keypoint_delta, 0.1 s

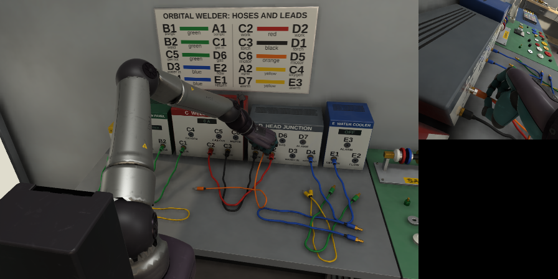R 163 673 1005, 7 95 32, 98 0 -22, 0, tips 16 36 107, 19 53 109, 7 45 65, -10 43 58, -21 41 53. Base. Camera 761, -3 53 85, 100 5 0

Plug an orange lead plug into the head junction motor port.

R498492506500501501500501501t501504498i501496498m500500500r500500500l500500500 B500500500
